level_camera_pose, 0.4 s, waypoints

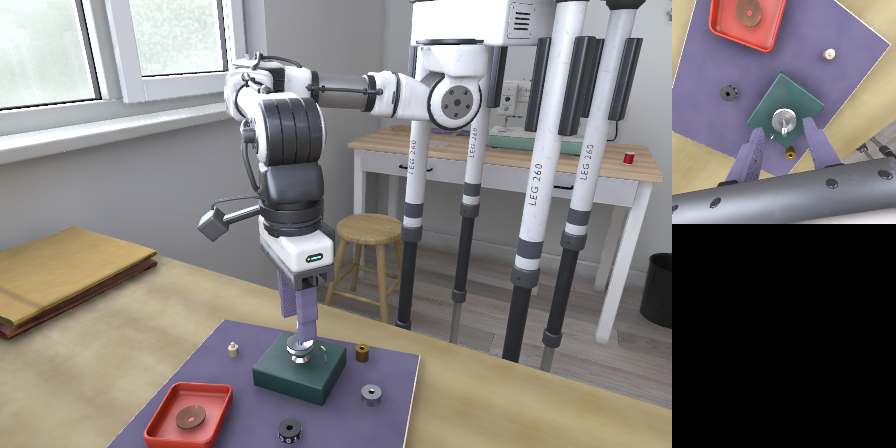R -47 303 437, 1 100 0, -45 0 89, 45. Camera 399, 0 38 92, 100 0 0
R488576359501600500455500589045

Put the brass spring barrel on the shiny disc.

R500573364501600500455500589031
